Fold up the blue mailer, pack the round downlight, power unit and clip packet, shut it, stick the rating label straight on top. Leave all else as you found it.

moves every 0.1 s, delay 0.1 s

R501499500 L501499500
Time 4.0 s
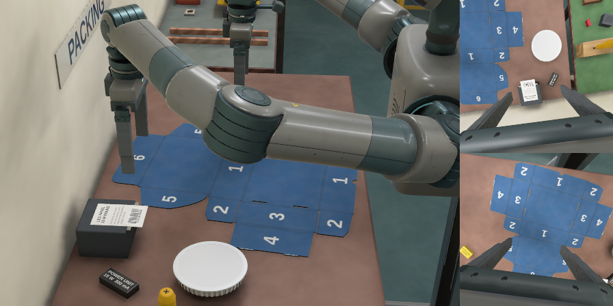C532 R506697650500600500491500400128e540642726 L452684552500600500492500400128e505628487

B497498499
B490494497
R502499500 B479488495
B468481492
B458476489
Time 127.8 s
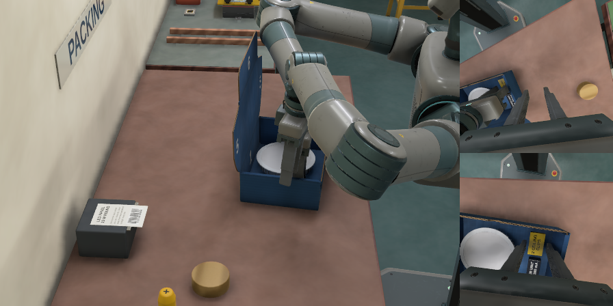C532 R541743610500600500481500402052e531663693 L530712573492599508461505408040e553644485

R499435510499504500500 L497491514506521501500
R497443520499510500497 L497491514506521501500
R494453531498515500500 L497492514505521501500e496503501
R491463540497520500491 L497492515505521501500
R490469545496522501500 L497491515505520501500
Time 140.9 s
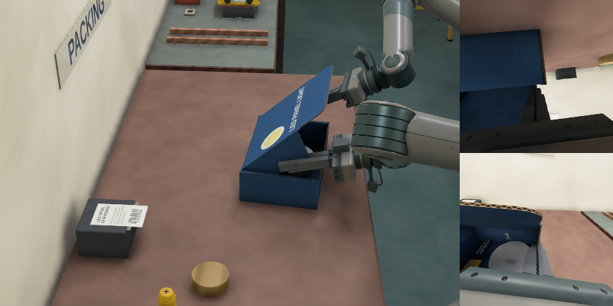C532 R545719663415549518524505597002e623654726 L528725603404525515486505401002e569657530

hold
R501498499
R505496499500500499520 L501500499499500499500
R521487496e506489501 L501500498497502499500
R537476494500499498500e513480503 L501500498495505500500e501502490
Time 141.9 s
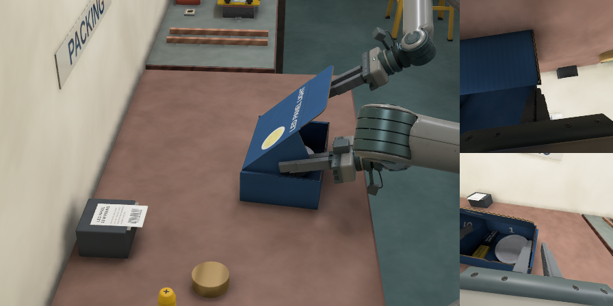C532 R559708666418556510509495599028e640644735 L528725603405525518482501402002e569657527

R507481521510481488504
R505480519510481488500
R503479516510481488503
R501478512511480488500
R498477507511480488503
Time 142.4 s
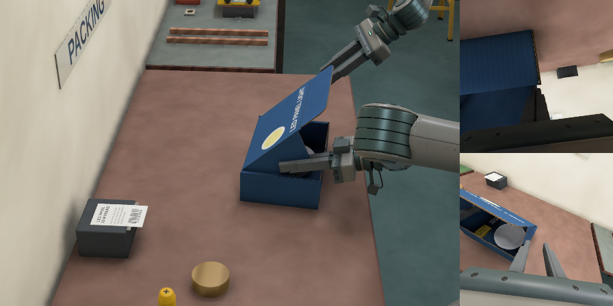C532 R560701673427568499483483597035e655640742 L528725602405525518482500402002e569657527

R494476501511480489500
R490474496510481489503
R487473491510481489500e485477479
R485472487511481488504e478477475
R484472484511480488500e473478471
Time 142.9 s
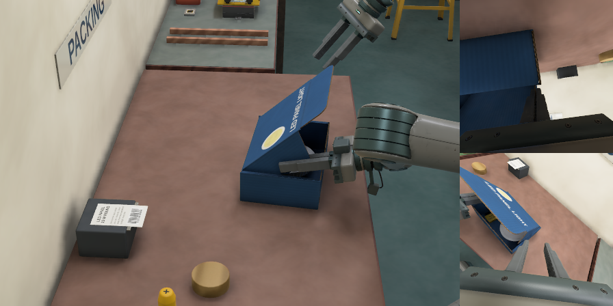C532 R557692673440580492455474585045e658633739 L528725603405525518482500402002e569657527

R484473482511480488503
R484476479511480489500
R484479476510480489503
R484484471510481489500
R484490466511481488503
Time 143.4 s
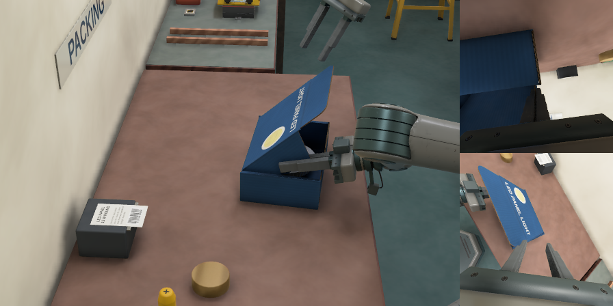C532 R549681664459591491427473563051e643624724 L528725603405525518482500402002e569657527

R484496459511481489500
R484503454511481489503
R484506451510481489500e452498442
R485508450511481489504
R485508449511481489500
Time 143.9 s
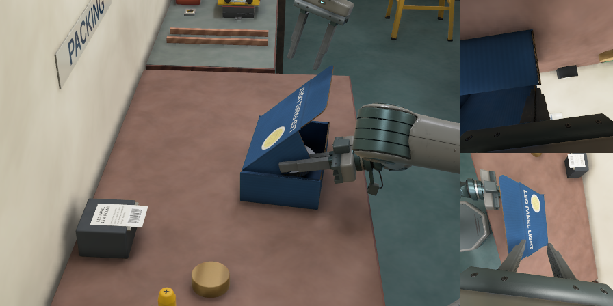C532 R542682648475597495411478539061e628622708 L528725602405525518482500402002e569657527

R487509451510482490503
R500514463507487494500
R514520477505493500500
R523525490503498505500
R524527496502499508500
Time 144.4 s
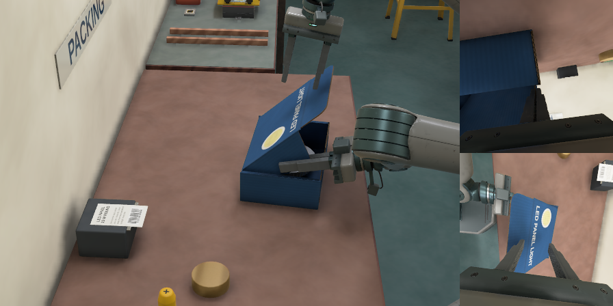C532 R541687632484599503403484519064e615624688 L528725602405525518481500402002e569657527

R517530497501500509500e508498515
R510533499501500509497e504501511
R501534500501500509500e500504507
R494531502501500509497
R488527503501500509500
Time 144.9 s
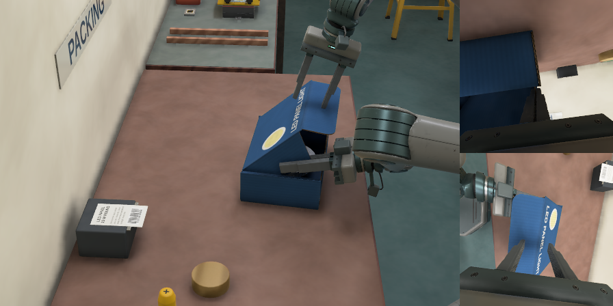C532 R546699631472596505406472518059e618622693 L528726602405524518482500402002e569658528

R485522504502500509473
R485518504502500509500
R486512501501500508500
R488511501
hold
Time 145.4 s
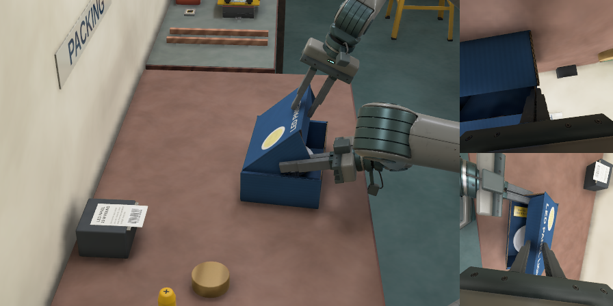C532 R541706632461592507410460517032e617624693 L528725603405524517482499402002e569657528

hold
hold
R498502501 L501500500500501498520
hold
hold
hold
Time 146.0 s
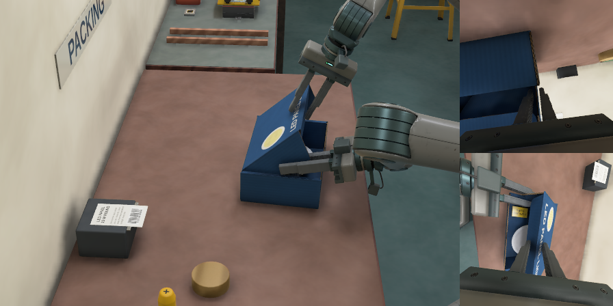C532 R541706632460592507410460517032e617624693 L529726603405525518481499402022e569657528

L502498500
L517494497500500499500
L535490494500500497500e502494501
L550487490500500496500e503490503
R499503501500500502500 L552486487499500495500e504487502
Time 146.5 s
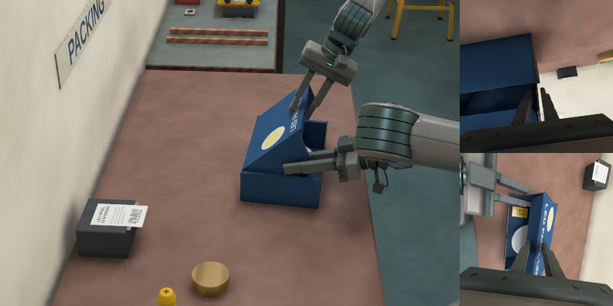C532 R541707632460592507410460517032e617624693 L535724602406528518481500402022e570655527

R503508501501501506500 L536488477498500492500e508482480
R507514500503501512500 L516490465497499487503e515476453
R511522499504501518500 L500490456497499484500e523472429
R514527499505501521500 L493491450496499482500e530472419
R513529499505500522500 L492491450496500482500e536475419
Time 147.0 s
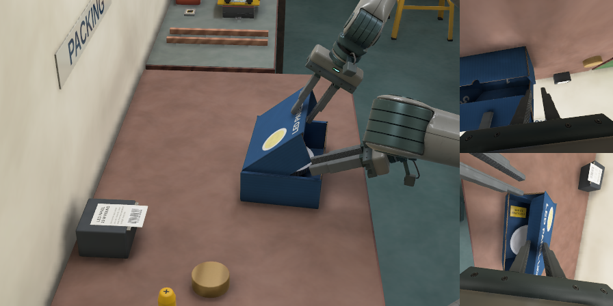C532 R542709632451587509415450516032e619622693 L545720592410540517481500402025e574648516

R511528499504500521500 L492491452496500482505e540479423
R509525499503500518500 L492491452497500482500e543483429
R506520499502500515500 L493492455497500482500
R503513500501500510500 L495493468498500487500
hold
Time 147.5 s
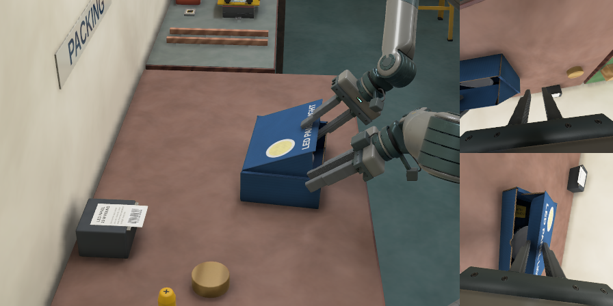C532 R547720631429569513432428513032e615624688 L542717572423562514481499402030e590639485

hold
hold
hold
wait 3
L500499501
hold
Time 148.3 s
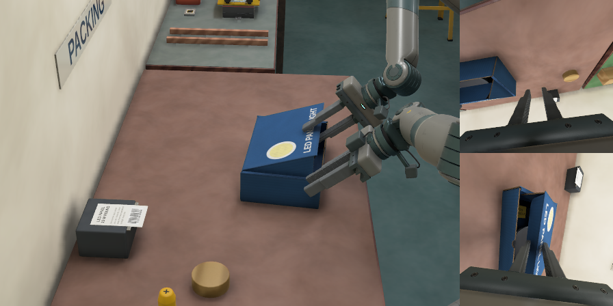C532 R548721631426566514436425512032e613625687 L541716568427567514481500402030e594638480

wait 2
R502501501499500492500
R505503500498500485512
R510505499496501478500e510492507
R515508498495501477529e507495507
R516510497495501478500e503500507
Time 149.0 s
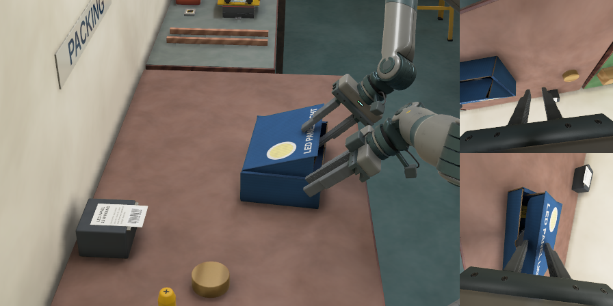C532 R549723631438577512424436514060e616623689 L541716568427567514481500402030e594638480

R516514496495500480508e497507507
R514520497496500485500e492513505
R511525498497500489500e489516503
R508526498
R506525499
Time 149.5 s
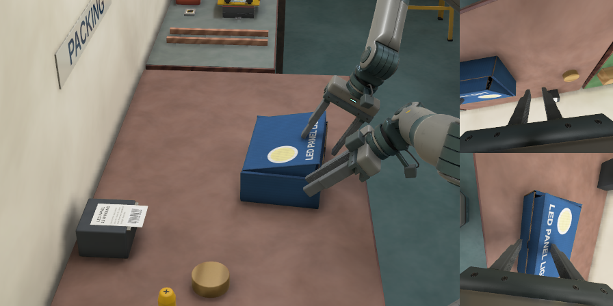C532 R554729630456589508412455517076e615625691 L541716568427567514481500402030e594638480

R504519499
R503514500500499499500
R503508500
hold
hold
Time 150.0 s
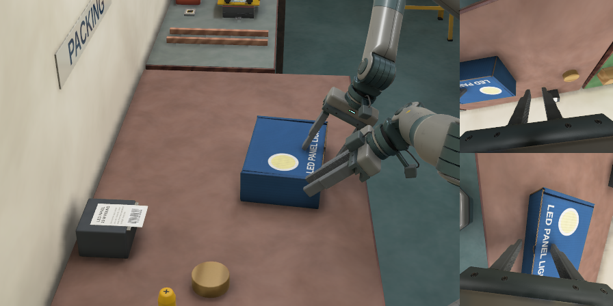C532 R555736630458590508411457517076e612629690 L541716568427567514481500402030e594638480

R505480499 L487499500494503503500
R508459500e518479505 L473499499488507506500e490512505
R507443504500495498500e527473513 L462498499483510509500e488513507
R506445511501490497497 L460498499481511510500e486516507
R502461518503484496500 L458497499481512511500e488514507
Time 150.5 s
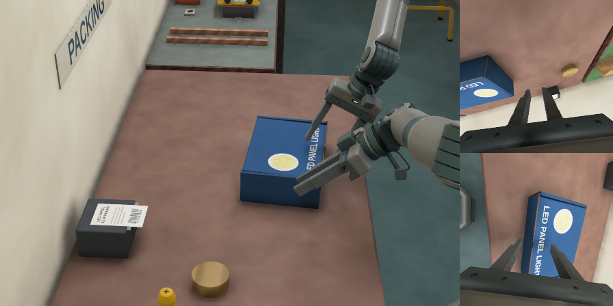C532 R556726630458591507411458516076e617624692 L534716567425565512476489404030e592640481

R498477523504481495497 L458498499481512511500e487520505
R496489526504478494500 L457498499481512511500e488518506
R495495527504477494496 L458498498481511511500e489514507
R495496527504477494500 L458498498481511511500e489517506
R496497527504477494496 L458497499481511511500e489517506
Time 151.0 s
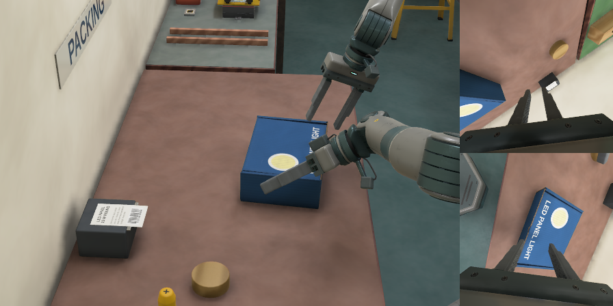C532 R556716638464593501407464490066e624624704 L516715567417556509464460416030e587646484

R495497527504476494500 L458498499481511511500e489519506
R495497527504476494496 L457499498480511511500e489521505
R495497527504476494500 L458501498480510511500e488519509
R495497527504477494496 L458502499480510511500e488519509
R495497526504477495500 L458503498479509511500e487521511
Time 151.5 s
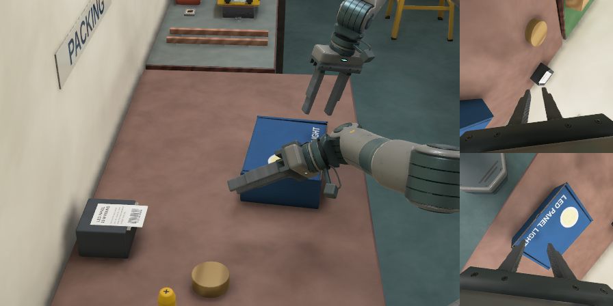C532 R553715649473596496413473458058e626631715 L499715566411545508460433437030e583653486

R495498527505477495496 L458505498479509510500e487525510
R496498527505476494500 L458506498479508510500e487522513
R495497527505476494496 L458507498479507510500e487520515
R495497526504476494500 L458509498479507511500e486524517
R495497527504477494496 L458511499479507510500e486526518
